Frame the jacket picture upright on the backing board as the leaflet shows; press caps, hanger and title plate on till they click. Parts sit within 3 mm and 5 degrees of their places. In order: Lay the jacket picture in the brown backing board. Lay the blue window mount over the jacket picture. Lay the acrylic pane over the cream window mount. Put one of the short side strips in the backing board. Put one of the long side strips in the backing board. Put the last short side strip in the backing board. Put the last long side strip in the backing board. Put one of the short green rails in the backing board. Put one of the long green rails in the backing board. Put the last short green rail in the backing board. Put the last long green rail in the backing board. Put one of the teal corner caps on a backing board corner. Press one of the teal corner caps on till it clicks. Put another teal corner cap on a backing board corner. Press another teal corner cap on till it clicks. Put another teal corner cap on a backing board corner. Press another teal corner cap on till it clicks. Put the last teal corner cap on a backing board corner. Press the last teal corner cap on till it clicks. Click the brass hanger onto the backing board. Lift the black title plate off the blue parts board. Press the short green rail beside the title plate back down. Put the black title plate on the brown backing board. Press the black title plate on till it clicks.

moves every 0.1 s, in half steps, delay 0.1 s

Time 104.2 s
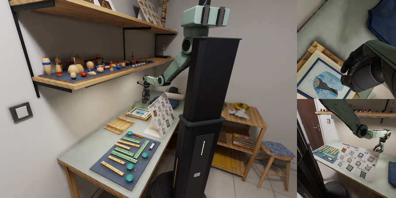C522 R488652606475576439531565569001t520557646i530575649m508578648r487549577e536574544

Ri499490497m499494498r500500497
Rt501508497i499494499m500497499r500500499
R499500497t500501500i500499500m500499500r500500501
R497500494t500499500i500501500m500501500r500500502
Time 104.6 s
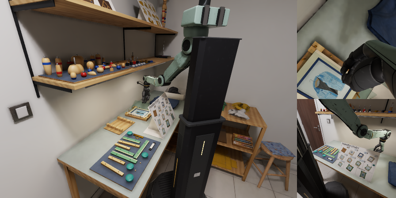C522 R488652606475576439531565569000t520558645i530575649m508576648r487549574e536574544

R496500491
R494498490t500499500i500501500m500501500
R494498487t500499500i500501500m500501500
R494500487t500495500i500504500m500504500
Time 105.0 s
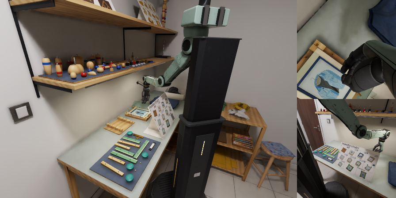C522 R487652604475576439531565569002t520556645i531577650m508578648r487549576e537575542

R495502485t499484502i500510500m500509501r500500502
R494500487t499479503i500510500m500509501r500500503
R494500490t499482502i500506500
R495500493i500501500m500503500r500500502
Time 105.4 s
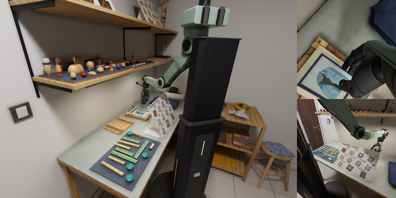C522 R486652601475576439531565569030t519539648i531587650m508588649r487549578e537577539

R497500494t500495501m500502501
Rm500501501
Ri500498500m500499500
Rt500499500m500498500
Rm500497500
Rm500497500
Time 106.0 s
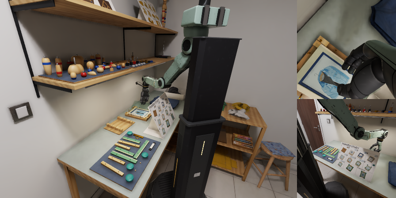C522 R485652601475576439531565569038t519531649i531587650m508588650r487549579e536578539

Rm500497500
hold
R498498499
R498494496
R499488495
